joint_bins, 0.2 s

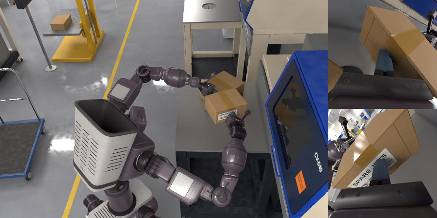R joints 53 75 5 107 108 -45 8, 724 -311 198, 63 75 -18, 62 -63 -47, 0. L joints 132 46 -90 82 -34 16 -20, 790 -141 203, 30 -91 -28, -87 -38 31, 0. Torso joints 121. Camera -342 -1117 1500, 43 59 -68, 76 -64 -8

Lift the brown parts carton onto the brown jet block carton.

162 116 100 110 121 122 126 0 125 135 130 121 127 133 126 1 128
